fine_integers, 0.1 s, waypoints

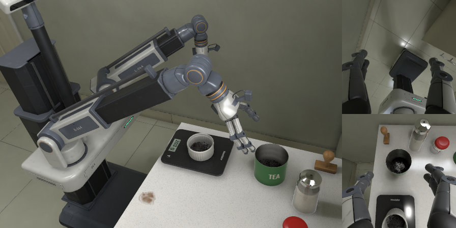R 787 -85 173, 58 6 -81, 10 -100 0, 110, tips 0 -65 146, 12 63 147, -12 63 147. L 422 429 -16, 0 0 -100, 47 -88 0, 126, tips 0 75 145, 12 -74 147, -12 -74 147. Camera 945 -734 827, -41 64 -65, 89 44 -13
78725,-8491,17286,-29539,-1415,-9559,11019,0,-6450,14565,1152,6284,14691,-1152,6274,14671,42177,42928,-1615,-30479,-7577,-50,12610,0,7514,14544,1152,-7408,14653,-1151,-7408,14653

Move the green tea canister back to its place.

74517,-8999,20886,-30019,-1443,-8232,10971,0,-6514,14564,1152,6249,14681,-1152,6312,14663,42173,42932,-1611,-30480,-7578,-57,12610,0,7516,14543,1152,-7410,14652,-1151,-7410,14652
